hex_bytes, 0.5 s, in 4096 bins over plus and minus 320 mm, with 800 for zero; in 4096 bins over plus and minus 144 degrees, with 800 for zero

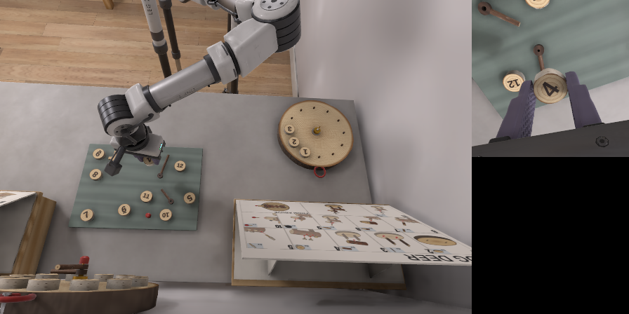R -204 669 268, 0 100 1, -98 0 18, 33. Base. Camera 1558, 5 92 38, 100 -5 0

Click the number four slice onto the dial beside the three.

60A5398067FE80487FCD0800800800
